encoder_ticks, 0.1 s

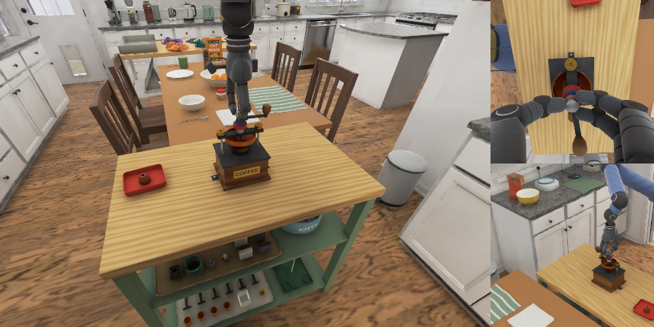R joints 126 18 -110 95 -79 33 153, 762 -17 225, 0 0 -100, 98 18 0, 13, tips 0 -21 158, 15 14 160, -15 16 160. Torso joints 497. Base. Head -3 38. Camera 143 -8 526, 79 -3 -62, -4 -100 0
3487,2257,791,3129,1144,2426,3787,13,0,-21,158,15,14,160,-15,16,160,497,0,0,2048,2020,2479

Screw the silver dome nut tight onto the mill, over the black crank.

3500,2250,769,3130,1164,2440,3771,11,0,-21,158,15,15,160,-15,16,160,498,0,0,2048,2021,2479
